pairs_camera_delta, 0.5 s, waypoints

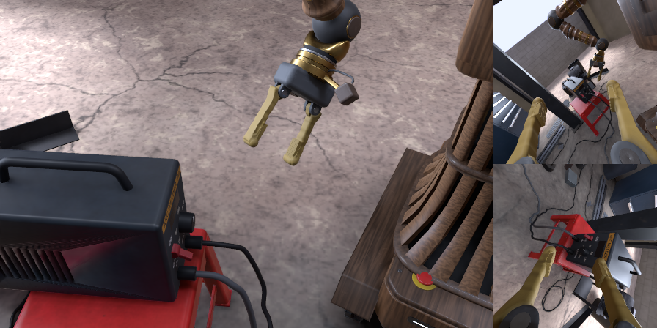R 42 -28 729, -45 89 10, -80 -35 -49, 64. L 399 -4 408, -86 -30 42, 49 -24 84, 100. Camera 1000, -1 -72 -69

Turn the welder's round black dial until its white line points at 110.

R: position x=-33 y=+58 z=+15 rotation rx=+23.6 ry=-18.4 rz=+13.0 grip=-11 | L: rotation rx=+0.0 ry=+0.0 rz=+0.1
